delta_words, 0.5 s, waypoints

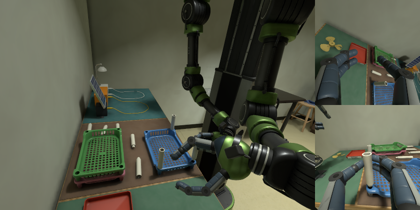R 198 411 518, -94 4 -34, -34 0 94, 14, tips 0 -15 144, 12 16 146, -12 16 146. L 73 280 262, -89 45 5, -21 -50 84, 46, tips 0 32 145, 12 -31 147, -12 -31 147. Base. Camera 538, 3 42 91, 100 -7 0

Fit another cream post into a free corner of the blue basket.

R down 11 near 1 tipnear 1 close 14t500522490i500478490m500479491 L right 0 open 1t500500500i500500500m500500500 B500500500
